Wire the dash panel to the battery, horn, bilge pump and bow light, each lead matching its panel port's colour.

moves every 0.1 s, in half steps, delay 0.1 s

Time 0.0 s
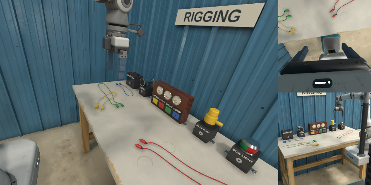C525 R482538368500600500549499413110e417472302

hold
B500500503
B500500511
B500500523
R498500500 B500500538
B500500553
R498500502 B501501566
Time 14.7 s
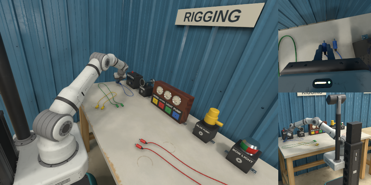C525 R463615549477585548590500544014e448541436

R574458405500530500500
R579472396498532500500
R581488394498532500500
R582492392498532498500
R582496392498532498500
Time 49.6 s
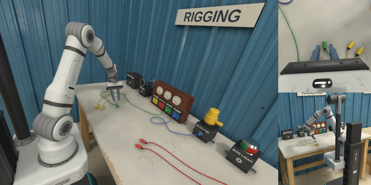C525 R475614449528585455415500448030e437510404

R505520493
R511540487
R511542487
R505532493
R502522496
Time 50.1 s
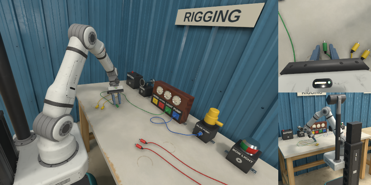C525 R477621447528585455415500448030e439512406

R502514498
hold
hold
R500500502500500500470
hold
hold
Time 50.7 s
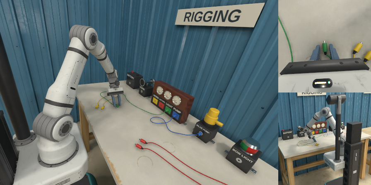C525 R477623447528585455415500448030e439512407

hold
hold
hold
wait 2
R502472498500496500500
R507444493500490500500
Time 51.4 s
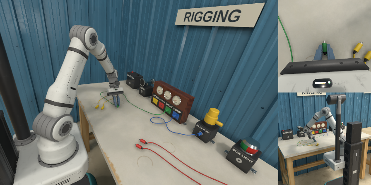C525 R477623447528585455415500447013e439512406

R530420475502482500500
R556414457500474500500
R578426436500470500500
R593448423500468500500
R603470416500468500500
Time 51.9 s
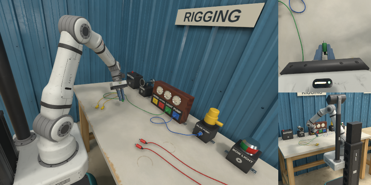C525 R490604436536585462428500431014e437503385

R604484412498466498500
R604494412498466498500
R604500412500468498500
R606502414500468498500
R604502414500466498500
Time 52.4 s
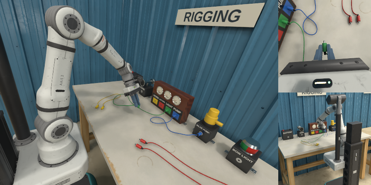C525 R515601415545585473449500414014e437500373

R604502414500466498500
R606502414500468498500
R606504414500468500500
R604504414500468500500
R603502414500468498500
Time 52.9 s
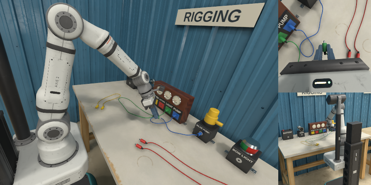C525 R541602392551585488476500403014e442500366

R601502416500468498500
R599502419500470498500
R597504419500470498500
R597504419500470498500
R601504414500468498500
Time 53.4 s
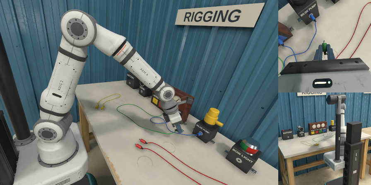C525 R567602370552585503505500400014e457504361

R605504416500466498500
R605506418498466498500
R607514424498466498500
R610520430500468500500
R609532444500468500500
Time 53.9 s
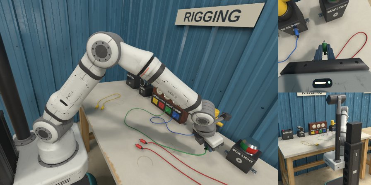C525 R594604348549585518534500406014e481517349

R607542462500470498500
R587544486500476496500
R561540504500484498500
R531524511500492498500
hold
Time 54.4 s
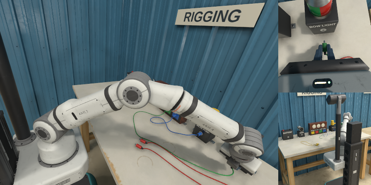C525 R618614339544585529555500417014e504541341

R502500502
hold
R500500502
R507498507
R515496515
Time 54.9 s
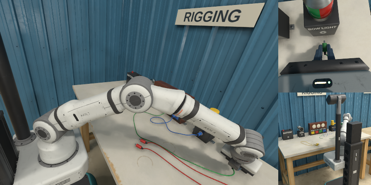C525 R619616340544585530556500417014e505543341

R522498516
R521498514
R517500512
R517500512
R517500512
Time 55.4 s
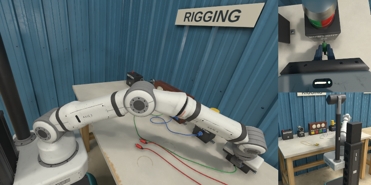C525 R624615343544585530556500417014e509548343

R517500512
R519500514
R522502516
R517502512
hold
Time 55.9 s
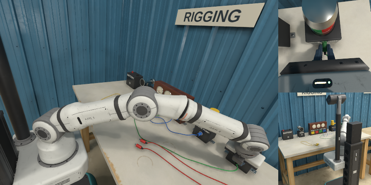C525 R627615345542586529556500417014e512553343

hold
R509500505500500498500
R500500500
R498500498500500498500
hold
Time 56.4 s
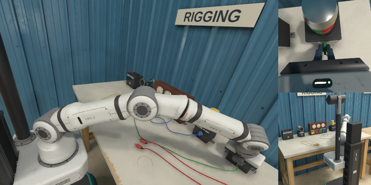C525 R627615345543586529556500417014e511552344

hold
hold
hold
R498500500498500502516
hold
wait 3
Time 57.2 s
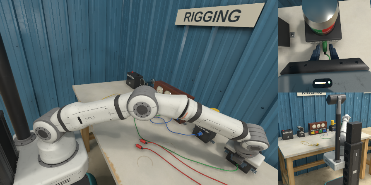C525 R626615345542586528556500417030e511552344

hold
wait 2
R489478493502496500500
R475458488502490500500
R443448491500472498500
R414456506500450500500
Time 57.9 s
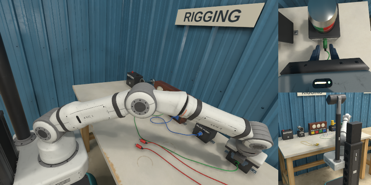C525 R623610344541586531561500420030e509549343

R393468516500438500500
R384482523500436500500
R378492531500434500500
R379498533502432500500
R378504531502432502500
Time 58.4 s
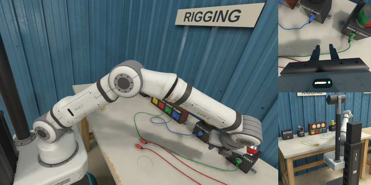C525 R591604351516586549596499470030e494529342

R378506531500432502500
R378508531500432502500
R378508531500432502500
R380510529500432502500
R380510529500432502500
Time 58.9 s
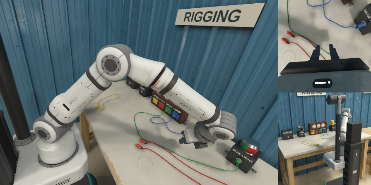C525 R560606359485585550595500530030e485520346

R380514529500432502500
R382516529500434500500
R388518524500436502500
R400520521500440502500
R423526517500454502500
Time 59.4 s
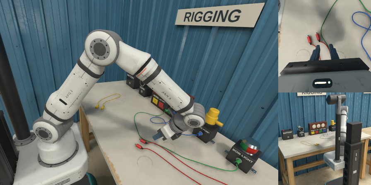C525 R530610367459585534563499577030e475512354

R449526513500470500500
R476516504498486500500
hold
R500500500500498502500
hold
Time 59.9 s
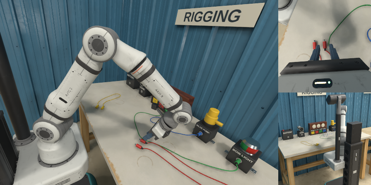C525 R524613368455585527552500586030e474512356

R500500500500500500500
hold
R498502500
R492518503
R484534505500502500500
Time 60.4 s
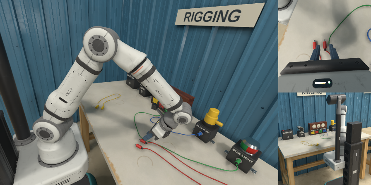C525 R523615369455585527552500586030e474512356

R487538507
R492532505
R496522502
R498514500
R500506500
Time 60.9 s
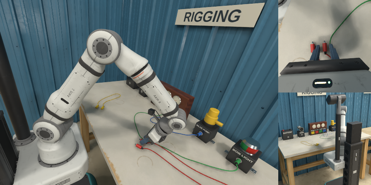C525 R521622370455585528552500585030e476513356

hold
hold
R500500500500500500470
hold
hold
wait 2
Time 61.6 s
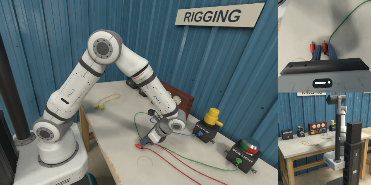C525 R521623370455585528552500585015e477513356

hold
hold
hold
R500474502500510500500
R503446510500524500500
R505424530500542500500
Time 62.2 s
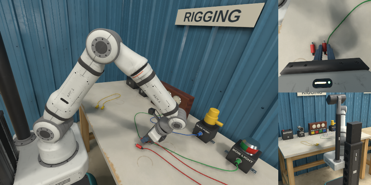C525 R521619370456585530557500582014e475513356

R511418555500558500500
R514428583500568500500
R517448601502570500500
R520470613502572500500
R523484616502572500500
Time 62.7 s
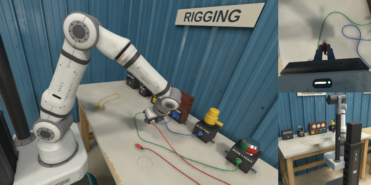C525 R526602392482585549594500534014e457504359

R521494619500572500500
R523504616500572500500
R525510614502572500500
R528514610502572500500
R532520604500570500500
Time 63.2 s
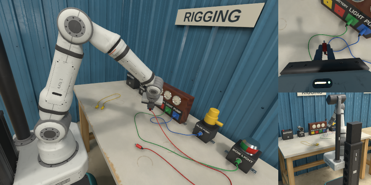C525 R533603422516585550595500469014e450502367

R535526597500566500500
R536530581500558498500
R534532563500548498500
R533532551500542500500
R532532543500538500500
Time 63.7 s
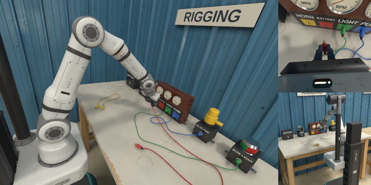C525 R542610442538585536569500427014e456506379

R531532535502532498500
R522522520502522498500
R509510507
hold
hold
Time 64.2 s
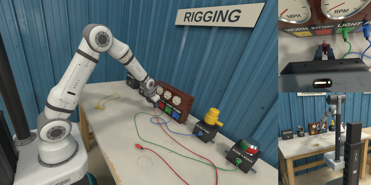C525 R547615446544585530556500417014e461509385

R513500507
R523500514500500502500
R528502518
R521500514
R517498512
